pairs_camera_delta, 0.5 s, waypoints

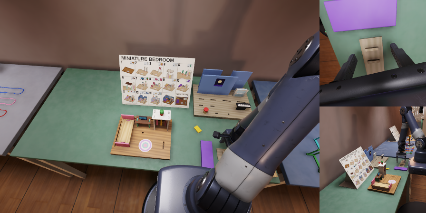R 319 212 738, -1 57 82, -8 -82 57, 76. Base. Head 5 55. Camera 787, 0 -57 -82

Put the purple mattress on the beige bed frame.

position x=+53 y=+19 z=+9 rotation rx=+0.1 ry=+5.8 rz=+7.4 | base forward=+0 left=+0 turn_left=+0.0
